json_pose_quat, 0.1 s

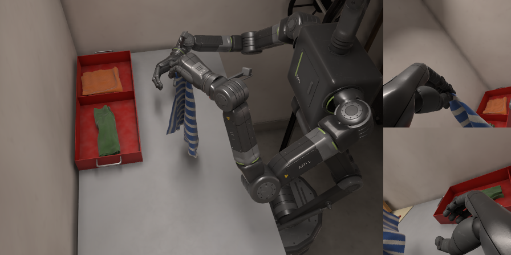R 521 -227 180, -2 95 -31, 100 5 8, 39, tips 15 20 124, 21 75 125, 4 74 125, -13 75 122, -27 77 109. L 494 11 468, 40 -57 -72, -42 58 -70, 0, tips 16 -51 123, 23 -56 127, 5 -40 120, -12 -47 121, -28 -49 109. Base. Camera 585 825 1234, -9 -61 -79, -99 15 0
{"right": {"position": [0.521, -0.227, 0.180], "rotation": [0.401, -0.541, -0.602, -0.430], "gripper": 0.039, "thumb": [0.015, 0.020, 0.124], "index": [0.021, 0.075, 0.125], "middle": [0.004, 0.074, 0.125], "ring": [-0.013, 0.075, 0.122], "little": [-0.027, 0.077, 0.109]}, "left": {"position": [0.494, 0.011, 0.468], "rotation": [0.113, -0.283, 0.883, -0.357], "gripper": 0.000, "thumb": [0.016, -0.051, 0.123], "index": [0.023, -0.056, 0.127], "middle": [0.005, -0.040, 0.120], "ring": [-0.012, -0.047, 0.121], "little": [-0.028, -0.049, 0.109]}, "base": [0.000, 0.000, 0.000]}

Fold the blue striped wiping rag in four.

{"right": {"position": [0.518, -0.227, 0.180], "rotation": [0.413, -0.525, -0.615, -0.419], "gripper": 0.040, "thumb": [0.015, 0.019, 0.124]}, "left": {"position": [0.484, 0.004, 0.468], "rotation": [0.089, -0.220, 0.898, -0.369], "thumb": [0.021, -0.086, 0.101], "index": [0.019, -0.029, 0.114], "middle": [0.005, -0.038, 0.120], "little": [-0.028, -0.050, 0.109]}}
